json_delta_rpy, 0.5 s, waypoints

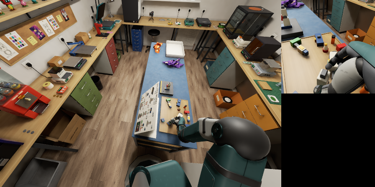R 288 448 907, -26 50 -83, 94 33 -9, 27, tips 15 18 124, 15 76 126, 6 44 74. Base. Head 77 55. Camera -44 243 1684, 13 56 -82, 98 -22 0

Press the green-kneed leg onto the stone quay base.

{"arm": {"position": {"x": -0.2, "y": 0.2, "z": -4.2}, "rotation": {"roll": 0.0, "pitch": -0.2, "yaw": 0.1}, "grip": 0.23, "thumb": {"thumb_x": 0.0, "thumb_y": 6.0, "thumb_z": 0.0}, "index": {"index_x": 0.0, "index_y": -6.0, "index_z": 0.0}, "middle": {"middle_x": 0.0, "middle_y": 0.1, "middle_z": -0.7}}}
